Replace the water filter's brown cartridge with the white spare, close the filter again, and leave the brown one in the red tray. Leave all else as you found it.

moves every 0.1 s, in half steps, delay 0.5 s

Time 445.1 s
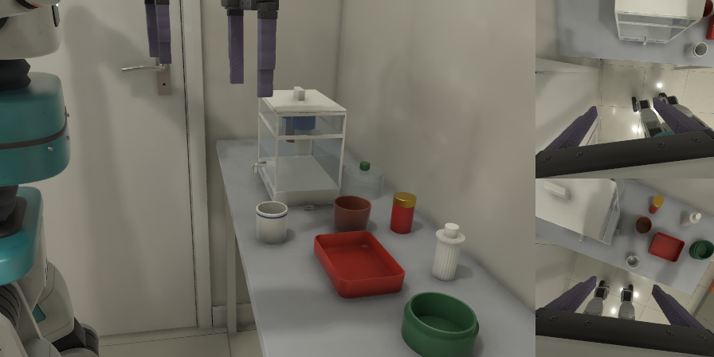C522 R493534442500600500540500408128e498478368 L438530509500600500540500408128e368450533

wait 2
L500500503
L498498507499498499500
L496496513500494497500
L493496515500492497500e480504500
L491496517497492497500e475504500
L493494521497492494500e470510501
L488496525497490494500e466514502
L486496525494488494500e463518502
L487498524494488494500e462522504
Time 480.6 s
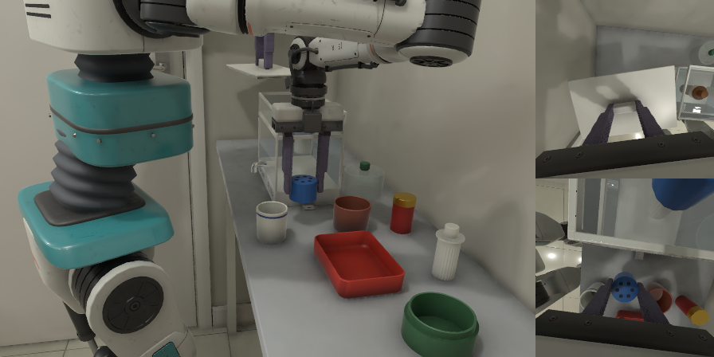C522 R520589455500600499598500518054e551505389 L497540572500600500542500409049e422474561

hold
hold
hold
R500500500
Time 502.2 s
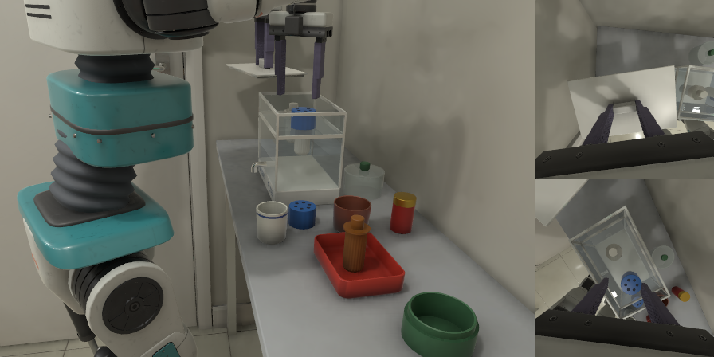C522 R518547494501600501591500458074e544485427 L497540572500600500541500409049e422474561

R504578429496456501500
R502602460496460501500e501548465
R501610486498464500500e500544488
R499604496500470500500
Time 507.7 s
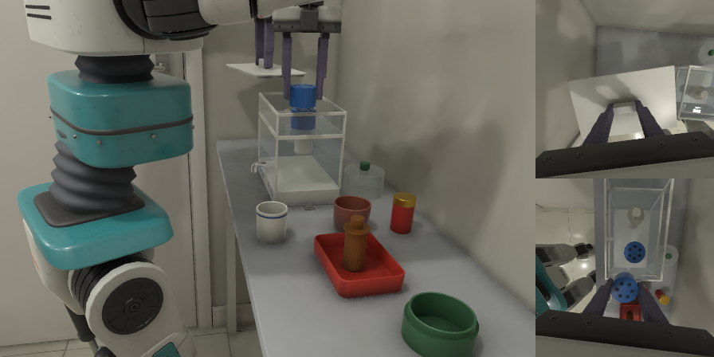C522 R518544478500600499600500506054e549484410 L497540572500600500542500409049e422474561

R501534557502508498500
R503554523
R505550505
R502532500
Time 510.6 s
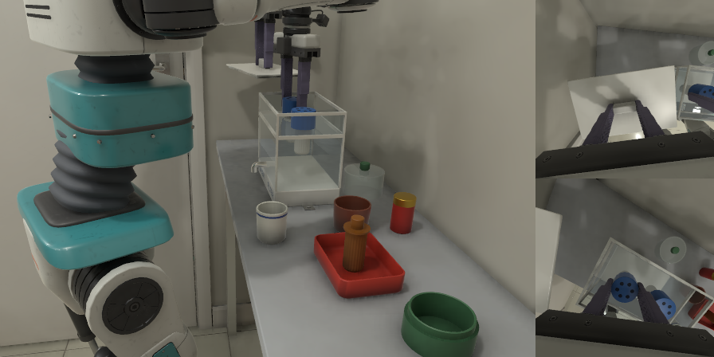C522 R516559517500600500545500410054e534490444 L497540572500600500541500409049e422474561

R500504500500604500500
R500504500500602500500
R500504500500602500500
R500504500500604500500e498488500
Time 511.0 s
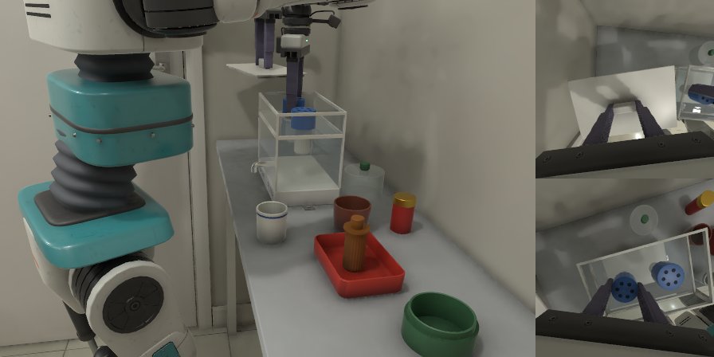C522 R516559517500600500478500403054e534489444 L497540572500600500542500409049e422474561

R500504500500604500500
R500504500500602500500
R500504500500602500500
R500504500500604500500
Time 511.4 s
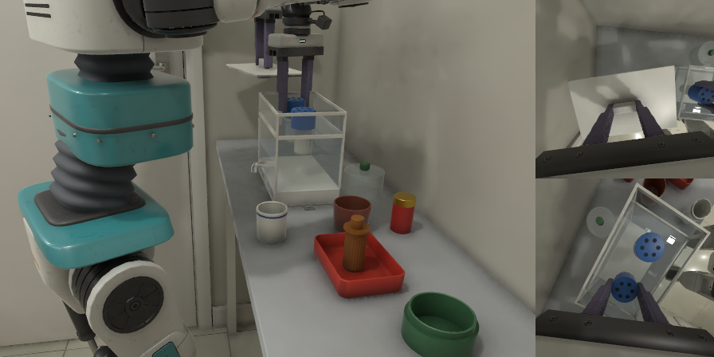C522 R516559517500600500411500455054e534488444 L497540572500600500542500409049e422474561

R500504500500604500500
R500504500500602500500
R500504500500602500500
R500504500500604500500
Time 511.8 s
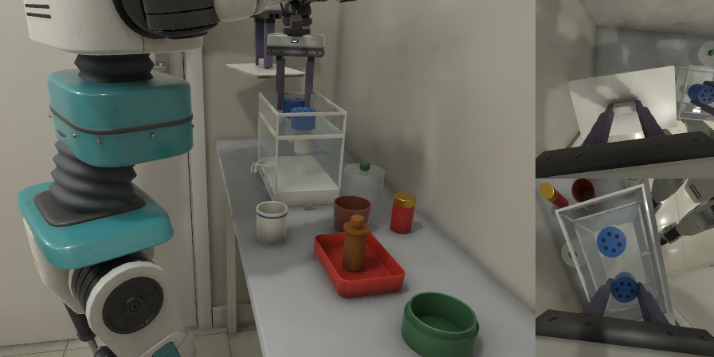C522 R516559517500600500405500531054e534486444 L497540572500600500542500409049e422474561

R500504500500604500500
R500504500500602500500
R500504500500602500500
R500504500500600500500
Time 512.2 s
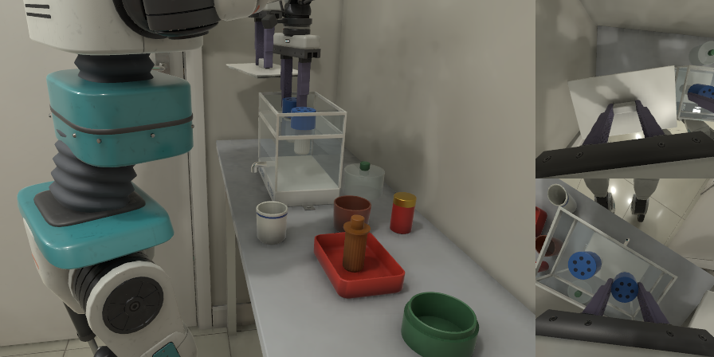C522 R516559517500600500454500589054e533484444 L497540572500600500542500409049e422474561

R500504500500586500500
R500504500500566500500
R500504500500538500500
hold
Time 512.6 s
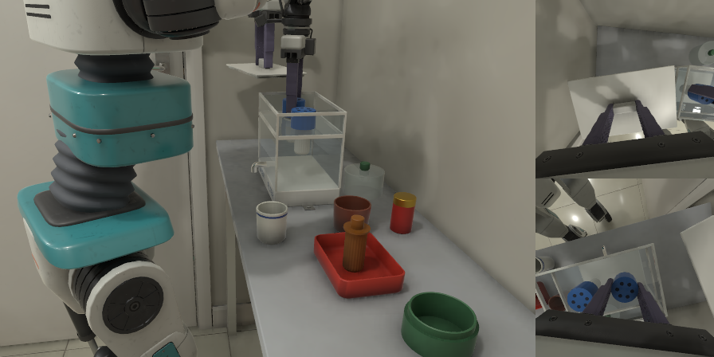C522 R516559517500600500521500598054e533483444 L497540572500600500542500409049e422474561

hold
R500500500
hold
hold
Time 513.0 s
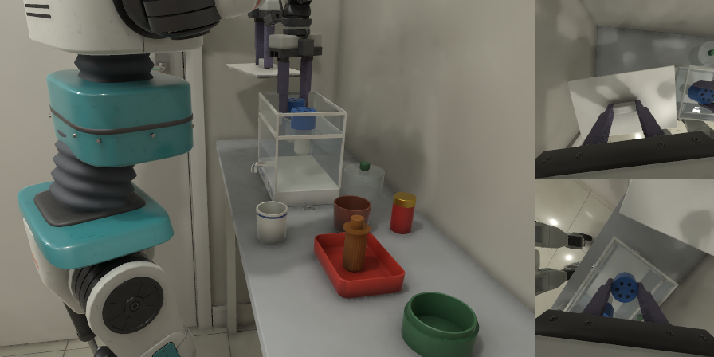C522 R516559517500600500581500558054e532481444 L497540572500600500542500409049e422474561

hold
R500500500500500500515
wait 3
R500500500500498500500
R500502500500474500500
R500504500500442500500
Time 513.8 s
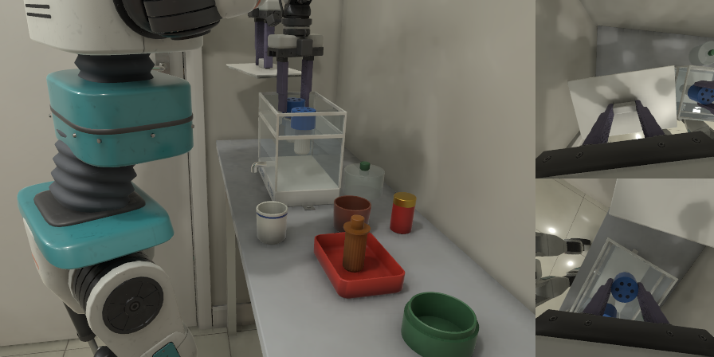C522 R516559517500600500584500554054e532481444 L497540572500600500542500409049e422474561

R500502498500418500500
R500500498500402500500
R500500500500394500500
R500500500500392500500
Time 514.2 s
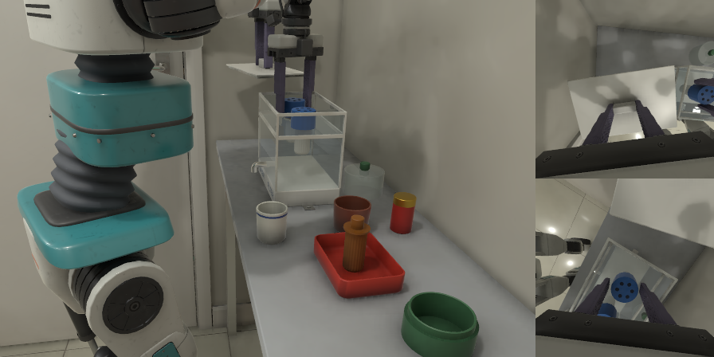C522 R516559517500600500583500556069e532481444 L497540572500600500542500409049e422474561

R500498500500390500500
R500500500500390500500
R500500500500392500500
R500500500500392500500
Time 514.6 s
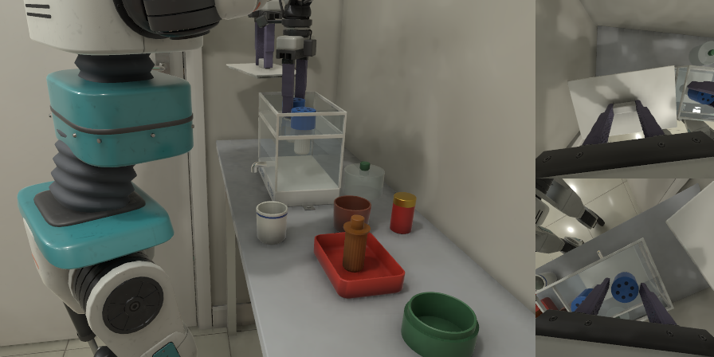C522 R516560517500600500541500591069e533483444 L497540572500600500542500409049e422474561

R500500500500392500500
R500498500502392500500
R500498500502392500500
R500500500500392500500
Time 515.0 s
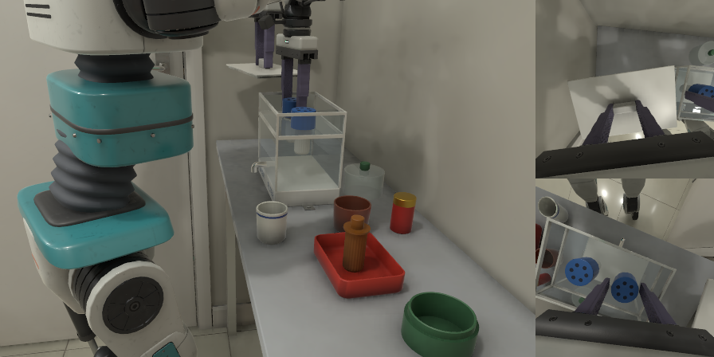C522 R516560517500600500450500587069e533485444 L497540572500600500542500409049e422474561

R500500500500392500500
R500500500500392500500
R500500500500392500500
R498500500500392500500
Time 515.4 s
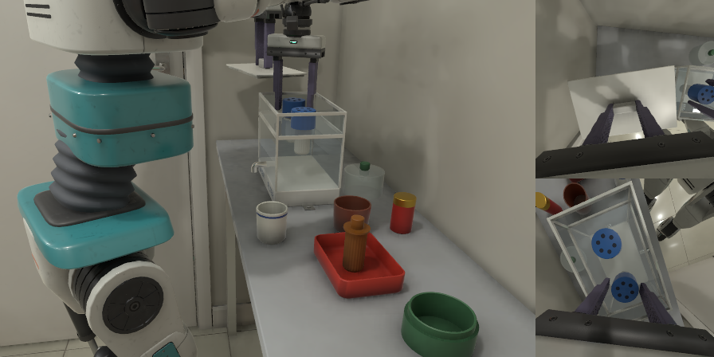C522 R516559517500600500402500522069e534487444 L497540572500600500542500409049e422474561

R498500500500392500500
R500500500500392498500
R502500500500392498500
R500498500500392500500
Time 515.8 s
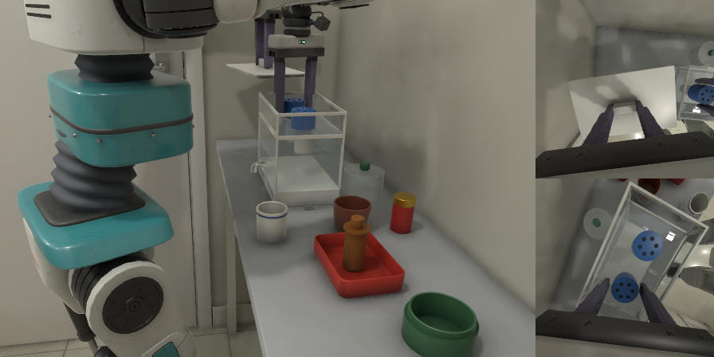C522 R516559517500600500418500443069e534489444 L497540572500600500542500409049e422474561

R500498500500392500500
R500500500500392500500
R500500500500392500500
R500500500500394500500
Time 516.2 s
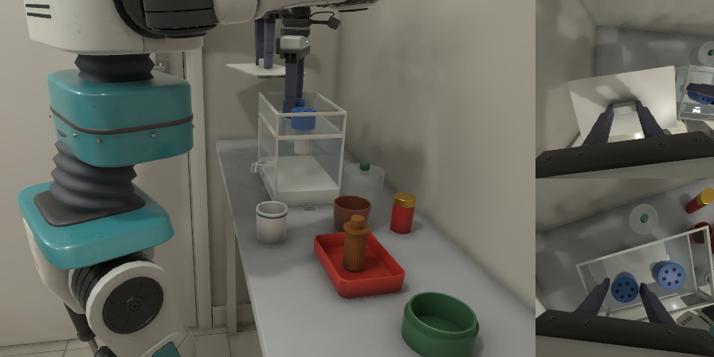C522 R516559517500600500486501401069e534490444 L497540572500600500542500409049e422474561

R500500498500408498500
R500500500500426498500
R500500500498454500500
hold
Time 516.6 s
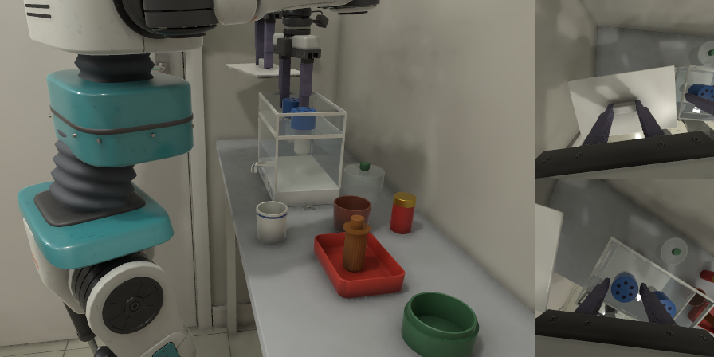C522 R516559517500600500564501423069e534491444 L497540572500600500542500409049e422474561

R498500500500498500500
R500500500500500500460
R500500500500500500460
R500500500500500500460
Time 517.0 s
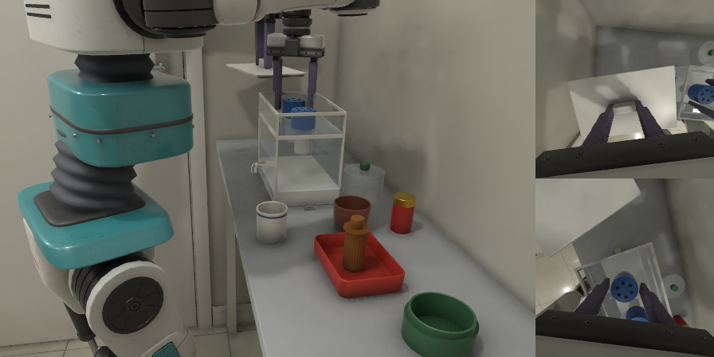C522 R516559517500600501596500472069e535492444 L497540572500600500542500409049e422474561

hold
hold
R500498500500500500490
R500498500500504500490
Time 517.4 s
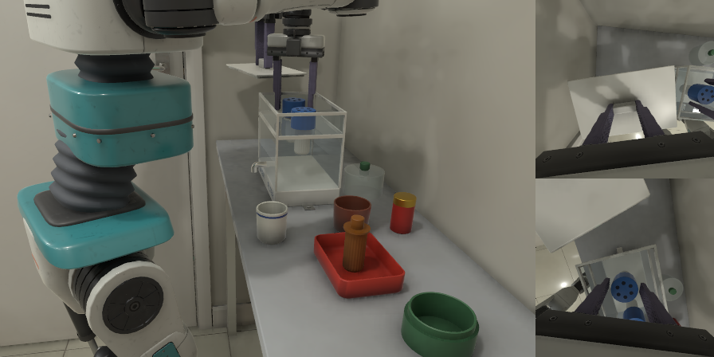C522 R516559517500600500598500479069e534492444 L497540572500600500542500409049e422474561

R500500500500528500490
R500500500500558500500
R500500500500582500500
R500500500500598500500e501492496
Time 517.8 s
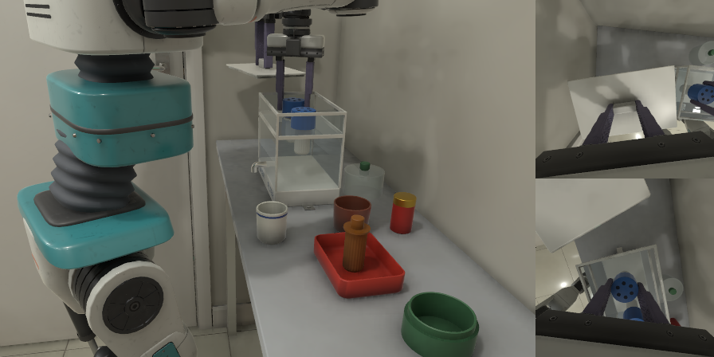C522 R516559517500600500598500480054e534492444 L497540572500600500542500409049e422474561

R500500500500608500500
R500500500500610500500
R500500500500608500500
R500500500500608500500
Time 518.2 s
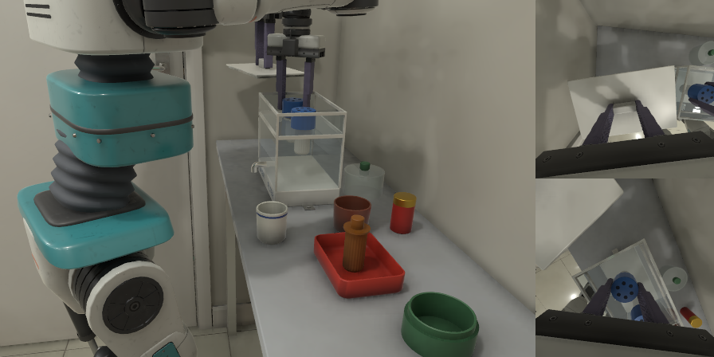C522 R516559517500600500587500451054e534492444 L497540572500600500542500409049e422474561

R500500500500610500500
R500500500500610500500
R500500500500608500500
R500500500500608500500
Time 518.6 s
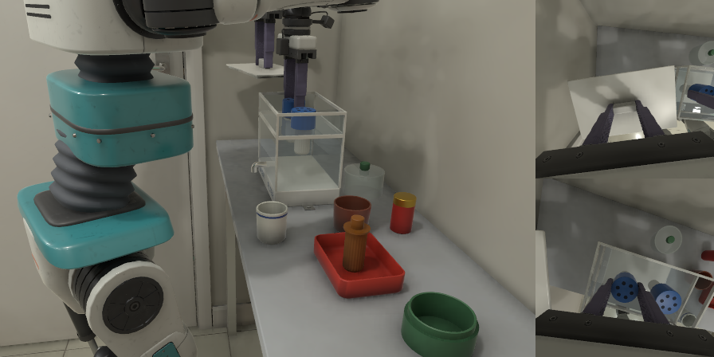C522 R516559517500600500534500406054e534491444 L497540572500600500542500409049e422474561

R500500500500608500500
R500500500500608500500e498486500
R500500500500610500500
R500500500500610500500 L500498500
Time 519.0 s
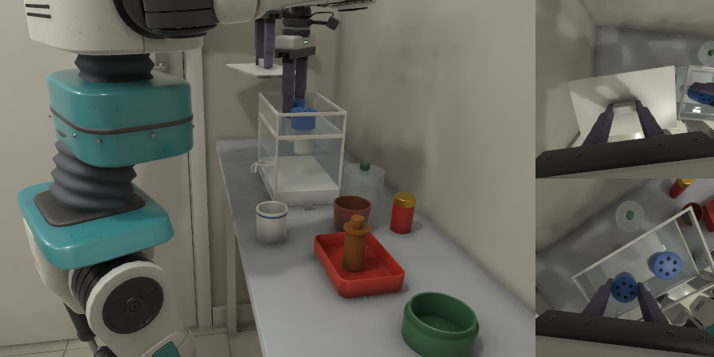C522 R516560517500600500445500417054e534490444 L497540572500600500542500409049e422474561

R500500500500608500500
R500500500500608500500
R500500500500610500500
R500500500500610500500
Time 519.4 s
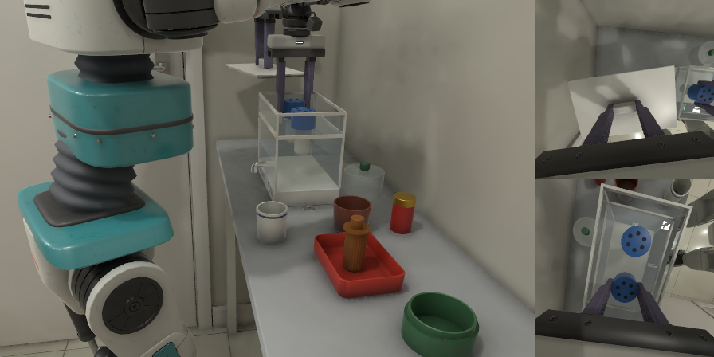C522 R516560517500600500401500484054e534488444 L497540572500600500542500409049e422474561

R500500500500608500500
R500500500500608500500
R500500500500608500500
R500500500500608500500
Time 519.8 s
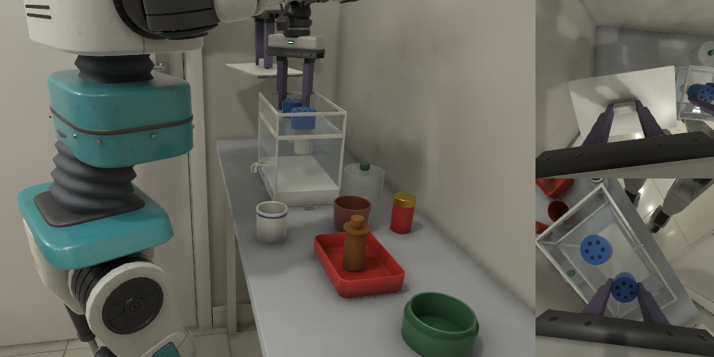C522 R516560517500600500422500563054e534486444 L497540572500600500542500409049e422474561

R500500500500610500500
R500500500500608500500
R500500500500594500500
R500500500500574500500
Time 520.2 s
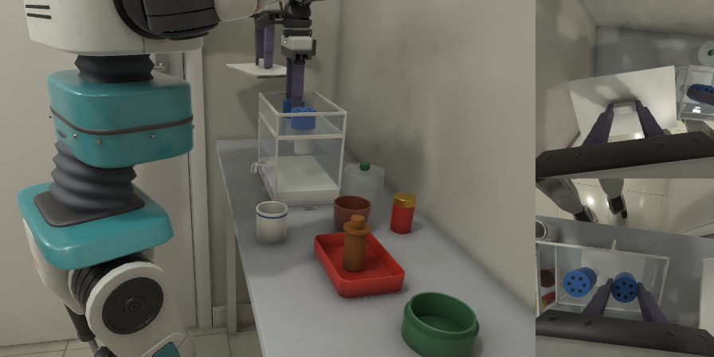C522 R516560517500600500494500600054e533485444 L497540572500600500542500409049e422474561

R500500500500546500500
hold
hold
R500498500500500500515
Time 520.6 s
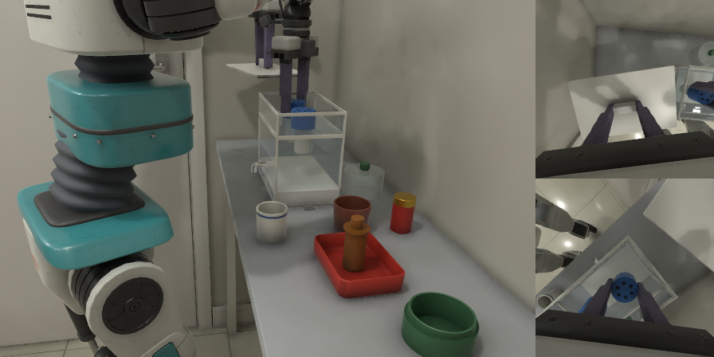C522 R516560517500600500561500579054e533483444 L497540572500600500542500409049e422474561

hold
hold
hold
hold
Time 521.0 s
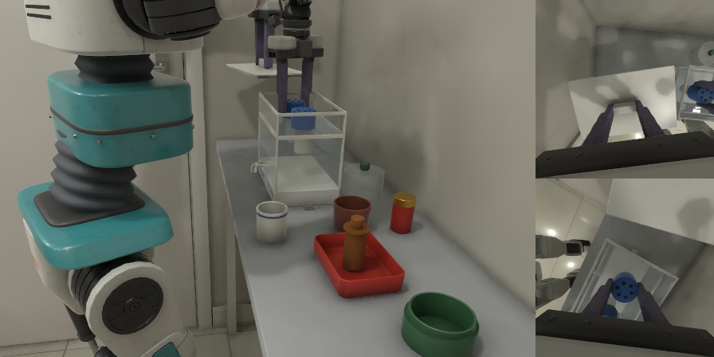C522 R516560517500600500586500551054e532482444 L497540572500600500542500409049e422474561

R500500498
R500502498500498500500
R500500500500476500500
R500500500500446500500
R500500500500422500500
R500500500500408500500
